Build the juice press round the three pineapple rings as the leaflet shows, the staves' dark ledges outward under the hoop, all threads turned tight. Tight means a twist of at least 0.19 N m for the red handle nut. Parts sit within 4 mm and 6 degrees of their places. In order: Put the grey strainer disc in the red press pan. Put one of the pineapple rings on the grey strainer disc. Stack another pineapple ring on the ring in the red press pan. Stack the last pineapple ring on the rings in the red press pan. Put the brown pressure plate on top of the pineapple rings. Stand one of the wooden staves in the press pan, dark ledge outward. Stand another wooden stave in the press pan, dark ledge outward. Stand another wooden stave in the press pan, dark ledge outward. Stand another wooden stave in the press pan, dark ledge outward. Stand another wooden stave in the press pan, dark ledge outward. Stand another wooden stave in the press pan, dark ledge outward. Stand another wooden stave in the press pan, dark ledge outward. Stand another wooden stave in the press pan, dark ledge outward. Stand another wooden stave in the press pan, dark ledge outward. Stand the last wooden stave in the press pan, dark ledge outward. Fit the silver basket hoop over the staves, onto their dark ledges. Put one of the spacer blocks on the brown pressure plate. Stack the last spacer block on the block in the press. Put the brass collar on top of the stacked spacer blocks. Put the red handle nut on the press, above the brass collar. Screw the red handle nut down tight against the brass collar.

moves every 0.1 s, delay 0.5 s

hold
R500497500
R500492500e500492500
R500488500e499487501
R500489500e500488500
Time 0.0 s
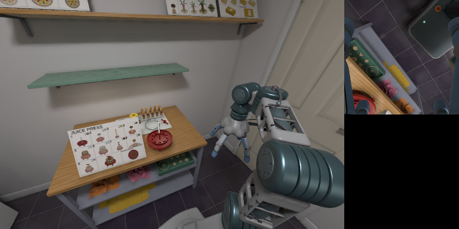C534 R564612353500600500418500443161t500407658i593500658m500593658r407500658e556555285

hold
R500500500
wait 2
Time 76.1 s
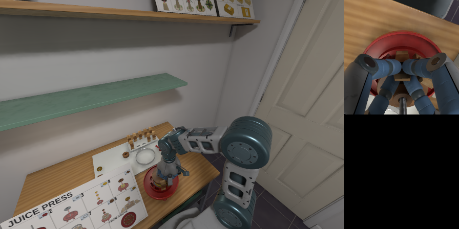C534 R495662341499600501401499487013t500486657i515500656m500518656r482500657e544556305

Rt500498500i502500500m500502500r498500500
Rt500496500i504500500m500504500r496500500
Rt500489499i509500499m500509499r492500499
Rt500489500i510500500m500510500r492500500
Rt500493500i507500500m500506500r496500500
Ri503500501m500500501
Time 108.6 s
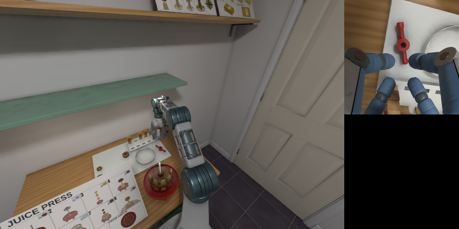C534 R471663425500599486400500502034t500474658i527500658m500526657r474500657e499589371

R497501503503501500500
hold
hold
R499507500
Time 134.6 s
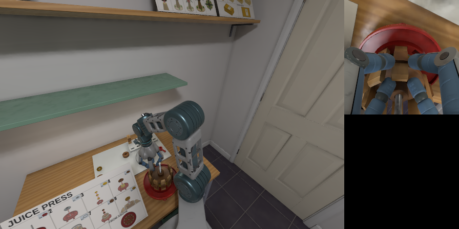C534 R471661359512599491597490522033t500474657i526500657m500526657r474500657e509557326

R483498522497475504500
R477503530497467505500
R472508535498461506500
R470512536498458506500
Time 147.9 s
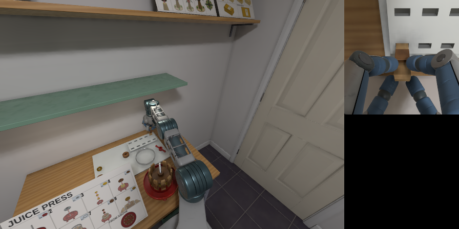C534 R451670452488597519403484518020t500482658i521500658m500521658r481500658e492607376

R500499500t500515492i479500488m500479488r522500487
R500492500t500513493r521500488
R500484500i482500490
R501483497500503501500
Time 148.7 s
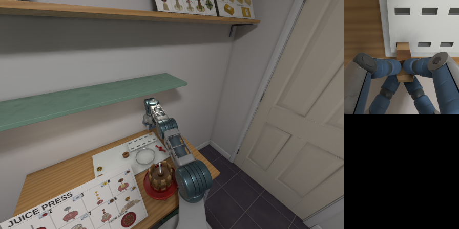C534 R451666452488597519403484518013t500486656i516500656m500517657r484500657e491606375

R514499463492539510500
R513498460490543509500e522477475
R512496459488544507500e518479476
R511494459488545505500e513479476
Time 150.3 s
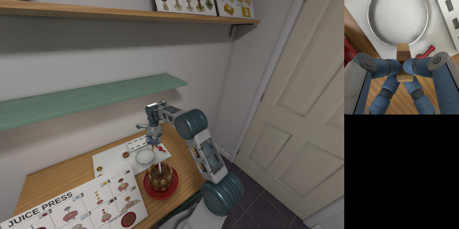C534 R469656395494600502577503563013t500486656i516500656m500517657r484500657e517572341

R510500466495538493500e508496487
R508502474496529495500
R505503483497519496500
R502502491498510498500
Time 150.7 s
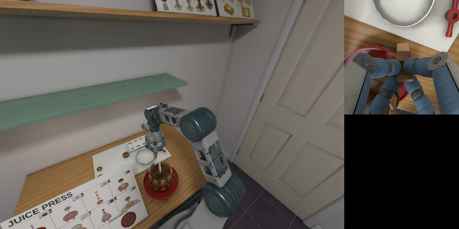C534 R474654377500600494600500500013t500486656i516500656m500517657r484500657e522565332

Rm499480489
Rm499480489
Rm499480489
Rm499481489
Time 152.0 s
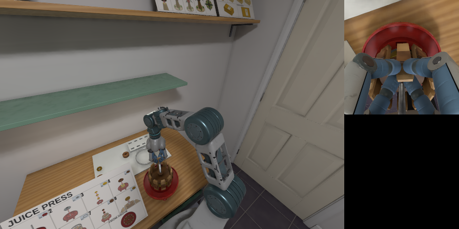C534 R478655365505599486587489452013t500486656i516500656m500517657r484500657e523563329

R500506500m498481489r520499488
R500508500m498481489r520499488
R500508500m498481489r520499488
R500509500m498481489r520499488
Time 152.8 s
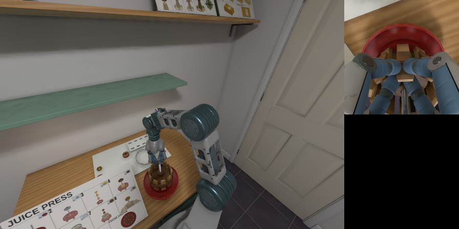C534 R477659364506599486587488452012t500486656i516500656m500517656r485500656e521561330

Rt500511494i482499490m498481489r520499488
Rt500506497i491500496m499490495r510500495
Rt500501500i501500500m500501500r499500500
Rt500498500i502500500m500502500r498500500
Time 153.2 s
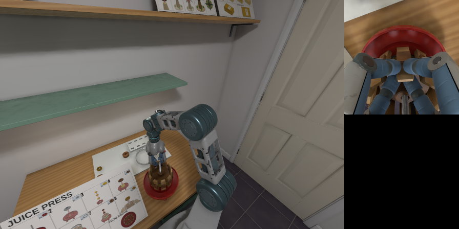C534 R477662364506599486587488452012t500486656i516500656m500517656r485500656e520562331

Rt500496500i504500500m500503500r496500500
Rt500490500i508500500m500507500r492500500
Rt500491501i509500500m500509500r492500500
Ri505500500m500505500
hold
R501496499t500499500
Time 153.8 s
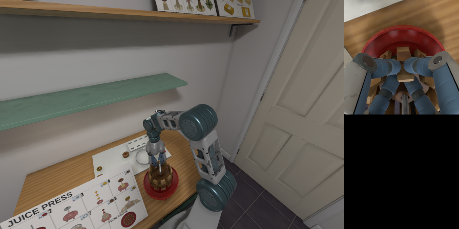C534 R477661364506599486587488452017t500484656i519500657m500520657r482500657e520562331

R503490499t500499500
R504485499
R501483501
R496484507500497500500t500487500i512500500m500512500r487500500
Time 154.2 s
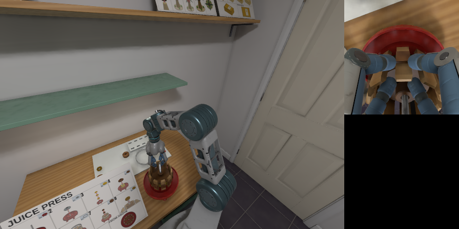C534 R477662364506599486587488452033t500475657i527500657m500527657r475500657e520562331

R490488514500493501500t500475500i524500500m500524500r475500500
R483497523501490502500t500469500i534500500m500534500r466500500
R477509531502488502500t500464500i538500500m500537500r462500500
R473520533503486502500t500466500i539500500m500539500r461500500
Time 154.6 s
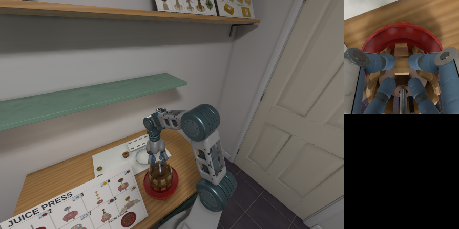C534 R478657364505599486587489451034t500474657i527500657m500527657r474500657e522560329

R473527532504486503500t500474500i529500500m500529500r471500500
R474531530505487503500t500485499m500517499e475521522
R474532530505488503500e476523521
R474532528505488503500e475522520
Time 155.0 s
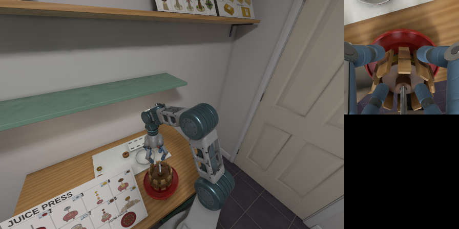C534 R472653372505599488592491461090t500445658i553500658m500554658r446500658e516563335

R475531527505488503500e477521518
R480526522504490502500e482520514
R486519516504493502500
R491511510
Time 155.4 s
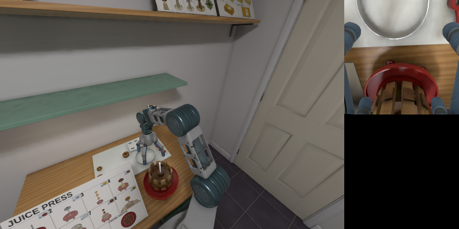C534 R461665385503600493598495481156t500413658i587500658m500587658r412500658e504572345

hold
R499501501501500500500
hold
hold
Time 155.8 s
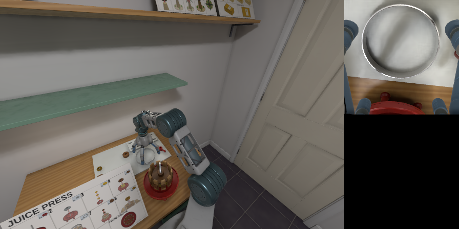C534 R452676395501600497600499495157t500412657i589500658m500588658r411500658e497579351

R500506500
R500513500
R499516500
R499516500
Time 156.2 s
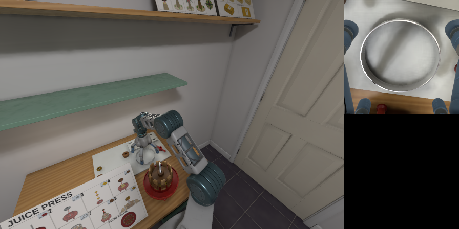C534 R449679397500600500600500498157t500412657i589500658m500588658r411500658e495581352

R500515500
R500513500
R500508500
hold
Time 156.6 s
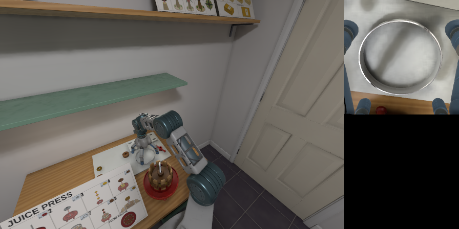C534 R449683397500600500600500498157t500412657i589500658m500588658r411500658e493583353

hold
Rt500506500i495500500m500494500r506500500
Rt500512500i489500500m500488500r512500500
Rt500512500i489500500m500489500r511500500
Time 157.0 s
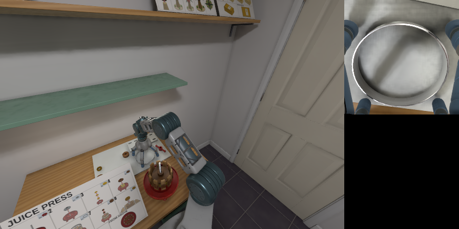C534 R449688397500600500600500498157t500412657i589500658m500588658r411500658e492585354

Rt500512500i490500500m500489500r511500500
Rt500501500m500500499r499500500
Rt500504501i496500501m500493501r506500501
Rt500508501i489500502m500486502r513500502
Rt500512501i485500502m500481502r519500502
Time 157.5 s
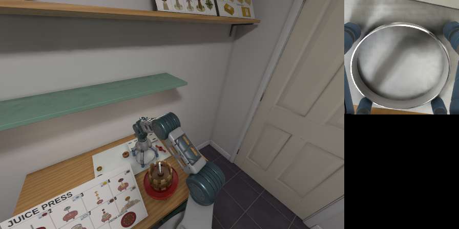C534 R449689397500600500600500498140t500421658i581500658m500580658r420500658e492585354

R500498500i484500502m500482502
R500492500
R501483498500499500500
R505472492499497500500i485500502
R510464485499495499500
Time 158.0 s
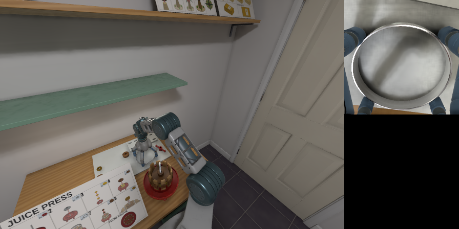C534 R449689397500600500600500498135t500424657i577500658m500578657r422500658e492585354

R514459480499494499500
R517458476498493499500
R518457474498492499500
R518457474497491498500
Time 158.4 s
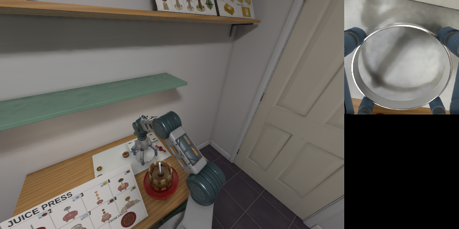C534 R450682396500600500600500500135t500424657i577500658m500578657r422500658e495581352

R518458473497491498500
R519460473497492498500
R520460471497492498500
R520463470496492498500
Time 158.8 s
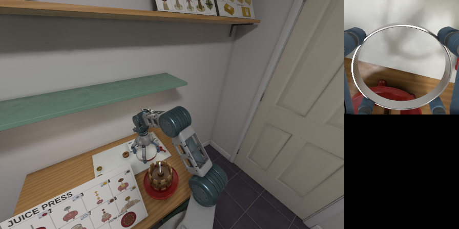C534 R457664386501600499599499511135t500424657i577500658m500578657r422500658e504569342

R520471470497492499500
R519481470498493499500
R518495470499494500500
R517509471500494501500
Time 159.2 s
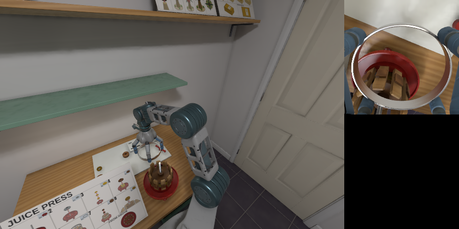C534 R465646375503600496597498523135t500424657i577500658m500578657r422500658e515561331

R517522473502494502500
R516529476503494503500
R512526482503495503500
R508518488502497502500i485501502m499482503r517501502
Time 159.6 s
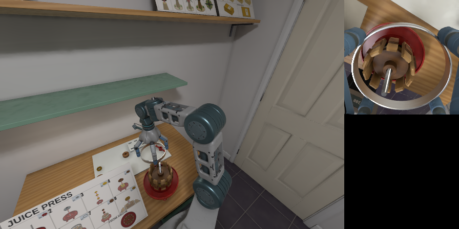C534 R474638362504600495594498534135t500424657i577500658m500578657r422500658e526557322

R504509494
R502503498i485501502m499482502r517501502
R500500500500500500500
hold
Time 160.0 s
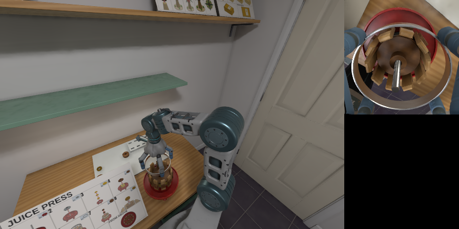C534 R480649352501600499591500542135t500424657i577500658m500578657r422500658e534556315

hold
R499500501498500498500i485501502m499482502r517501502
R498501502497500496500i485501502m499482502r517501502
R497502503496500495500i485501502m499482502r517501502
R497503502497500496500i485501502m499482502r517501502
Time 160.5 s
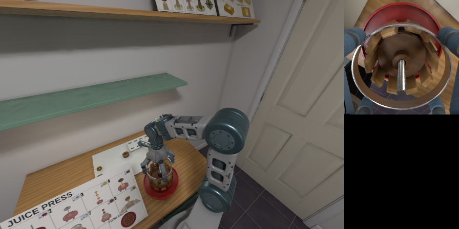C534 R481651350500600500590500543135t500424657i577500658m500578658r422500658e535556314

R499505502i485501502m499482502r517501502
R500507501500500499500i485501502m499482502r517501502
R501506499i485501502m498482502r517501502
R502504498i485501502m498482502r517501502
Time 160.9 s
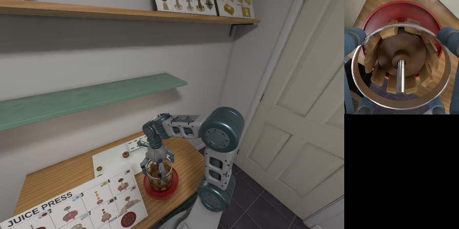C534 R481652351505600496590497543135t500424657i577500658m500578658r422500658e532556317

R504502497i485501502m498482502r517501502
R504501497500500501500i485501502m498482502r517501502
R503502497501500503500i485501502m498482502r517501502
R502503498503500504500i485501502m498482502r517501502
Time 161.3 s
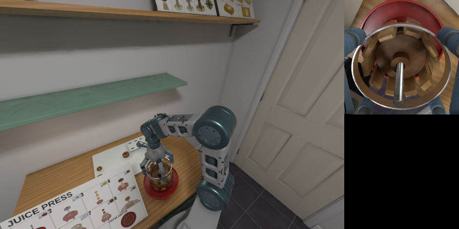C534 R480654351507600495590496543135t500424657i577500658m500578658r422500658e529557318

R502504499504500504500i485501502m498482502r517501502
R501506499503500504500i486501502m498482502r517501502
R501509499i486501501m498482502r517501502
R501511500i485501501m498482502r517501502
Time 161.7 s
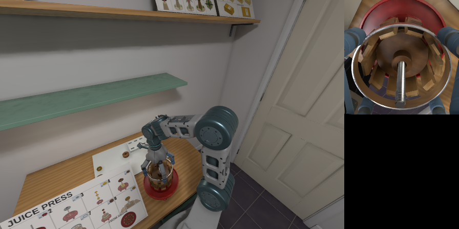C534 R482655350505600496590497543135t500424657i577500659m500578658r422500658e531556317

R500512500i485501501m498482502r517501502
R500511500i486501502m498482502r517501502e496504501
R500506500i486501502m498482502r517501502
Ri486501502m498482502r517501502
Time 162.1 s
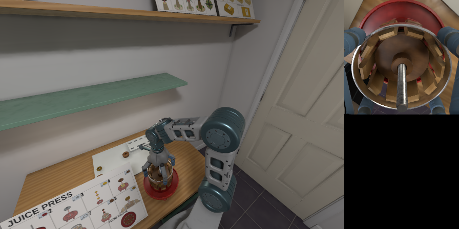C534 R482658350500600500591500542135t500424657i577500659m500578658r422500658e533556315

Ri485501502m498482502r517501502
Ri485501502m498482502r517501502
Ri485501502m498482502r517501502
Ri486501502m498482502r517501502
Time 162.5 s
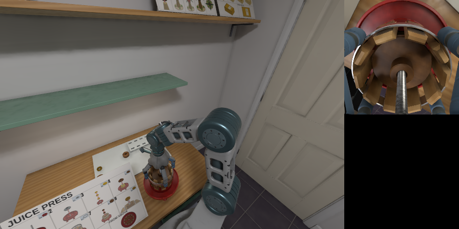C534 R482663350500600500590500543135t500424657i577500658m500578658r423500658e531558316

Rt500509501i489501501m498487501r513501501
Rt500503501i496500501m499496501r504500501
Rt500499500i501500500m500501500r499500500
Rt500497500i503500500m500503500r497500500
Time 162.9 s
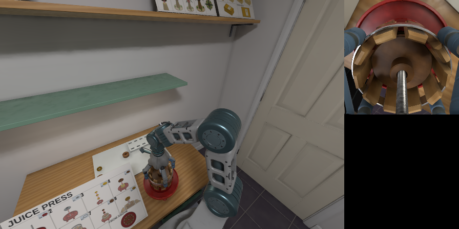C534 R482663350500600500591500543135t500424657i577500658m500578658r422500658e532558316

Rt500495500i505500500m500505500r495500500
Rt500489500i510500500m500509500r491500500
Rt500492500i506500500m500505500r494500500
Rt500497500r498500500
R500499500i499500499
R500492500
R499484501500501500500
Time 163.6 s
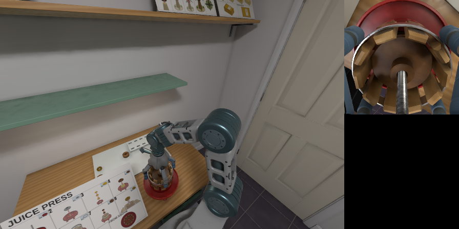C534 R482663350500600500590500543145t500419657i582500658m500583658r418500658e532558316

R497477502499503499500i501500500
R492476505498504497500
R481482512498505497500
R471490519498506498500
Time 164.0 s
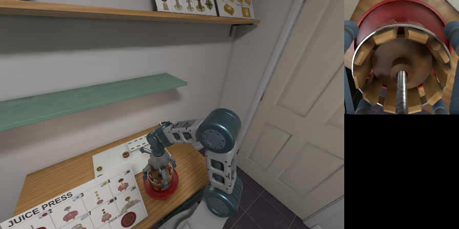C534 R482662350500600500591500543154t500413657i586500658m500587658r414500658e532557316

R462498524499507499500
R458504526499506499500t500506500i494500500m500495500r505500500
R458509527500505500500t500512500i488500500m500489500r511500500
R459513528500504500500t500512500i489500500m500489500r511500500
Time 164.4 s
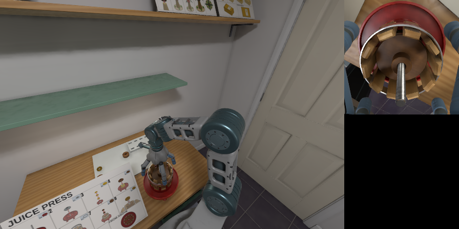C534 R479653352502600498592499538154t500413657i587500657m500586658r414500658e531557317

R461516528501504501500t500512500i489500500m500490500r510500500
R461520529502503501500t500512500i489500500m500490500r510500500
R462521529502502501500t500512500i489500500m500489500r511500500e464523523
R463522529502502502500t500512500i489500500m500490500r510500500e467525522
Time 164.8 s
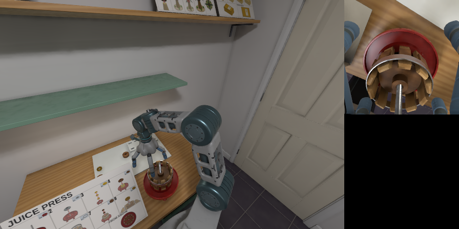C534 R463652362504600495595498530147t500417658i584500658m500584658r417500658e514561328

R464522529502502502500t500512500i489500500m500490500r510500500e466525522
R463521529502502502500t500512500i489500500m500489500r511500500e466525521
R463522529503502501500t500512500i489500500m500489500r511500500e466527518
R464522529503502501500t500512500i488500500m500489500r511500500
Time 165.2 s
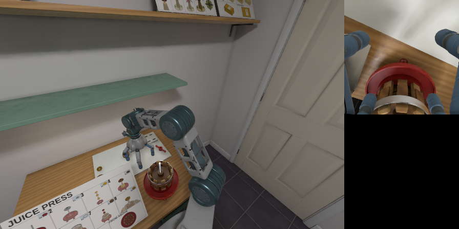C534 R446660374504600496597498525118t500434658i569500658m500570658r430500658e497570339

R465521527502502502500t500505500i488500500m500488500r512500500
R467519525i493500500m500492500r508500500
R475515520502501501500t500505499i494500499m500494499r506500499
R483510513502501501500t500503500m500495500r505500500
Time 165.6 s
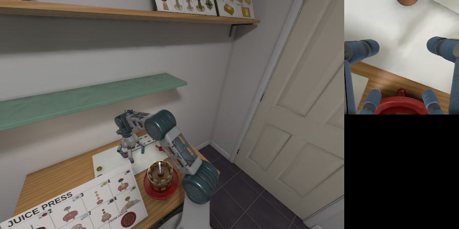C534 R430669386502600497598499521090t500449658i556500658m500558658r443500658e482581348

R492505507t500503499i494500498m500493498r507500498
Rt500499500i498500500m500497500r503500500
hold
hold
